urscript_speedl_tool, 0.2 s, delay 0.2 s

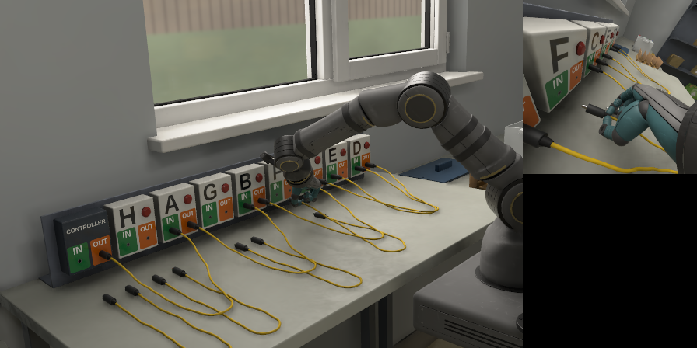R 72 446 1371, -26 90 34, 80 0 60, 0, tips 14 30 90, 16 44 91, 5 36 56. Base. Camera 487, -2 25 97, 100 6 0

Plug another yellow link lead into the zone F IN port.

speedl(in_tool([0.003, -0.001, 0.002, -0.01, -0.02, 0.00]), a=5)
rq_move(255)
set_thumb([0.000, 0.000, 0.000])
set_index([0.000, 0.000, 0.000])
set_middle([0.000, 0.003, -0.007])
set_base([0.000, 0.000, 0.00])
